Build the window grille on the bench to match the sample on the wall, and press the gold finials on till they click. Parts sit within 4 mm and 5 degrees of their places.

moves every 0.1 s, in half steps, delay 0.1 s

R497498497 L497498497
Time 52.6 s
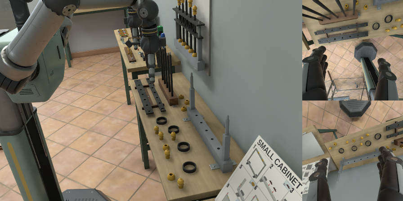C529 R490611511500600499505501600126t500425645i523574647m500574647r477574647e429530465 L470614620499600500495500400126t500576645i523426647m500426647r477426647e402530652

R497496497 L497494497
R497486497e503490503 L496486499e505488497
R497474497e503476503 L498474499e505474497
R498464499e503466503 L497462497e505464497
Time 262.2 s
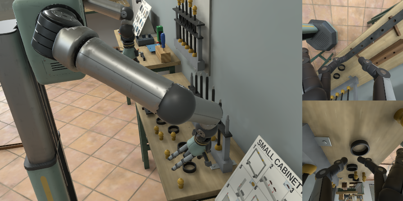C529 R525696479486591539405500468024t500478645i523602629m500520646r477601630e504586399 L459654615500600500556500583027t500524645i523398629m500478647r477398629e395552633

R501530498t500505500m500496500
R501530498t500505500m500496500
R499522497t500505500m500496500
R499512497t500505500m500496500
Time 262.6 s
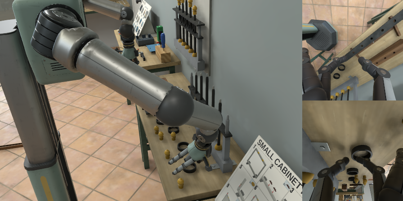C529 R526703479486591540405500468014t500483645i523602629m500515646r477601630e503590401 L459654615500600500556500583027t500524645i523398629m500478647r477398629e395552633

Rt500505500m500495500
Rt500505500m500495500
Rt500505500m500495500
Rt500506500m500495500
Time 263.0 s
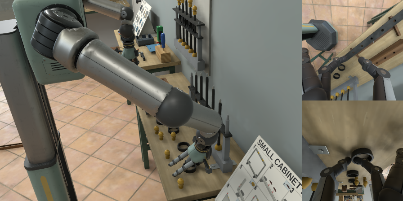C529 R526704479487591540405500468005t500488645i523602629m500511646r477601630e503590402 L459654615500600500556500583027t500524645i523398629m500478647r477398629e395552633

Rt500501500m500495500
Rt500511495i500498502m500484492r500499500
Rt500522487i500495504m500468479r500497502
Rt500530479i500494505m500458466r500494505
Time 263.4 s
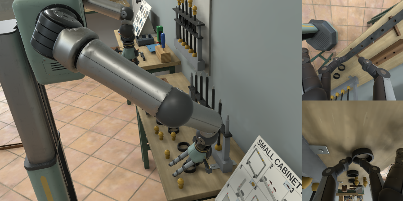C529 R526704479487591540405500468000t500491645i523601630m500507647r477600632e503590402 L459654615500600500556500583027t500524645i523398629m500478647r477398629e395552633

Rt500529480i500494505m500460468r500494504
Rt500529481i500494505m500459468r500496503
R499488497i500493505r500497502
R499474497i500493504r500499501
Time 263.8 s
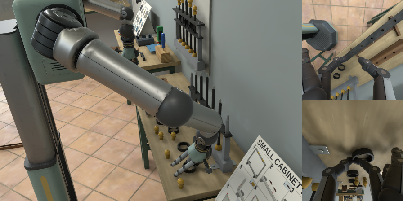C529 R526703479487591540405500468000t500492644i523594636m500507646r477590639e503590402 L459654615500600500556500583027t500524645i523398629m500478647r477398629e395552633

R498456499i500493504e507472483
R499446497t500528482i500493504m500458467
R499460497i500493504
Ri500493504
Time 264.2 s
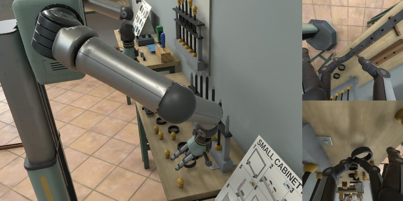C529 R526694479487591540405501468000t500495643i523586641m500503645r477589640e504585398 L459654615500600500556500583027t500524645i523398629m500478647r477398629e395552633

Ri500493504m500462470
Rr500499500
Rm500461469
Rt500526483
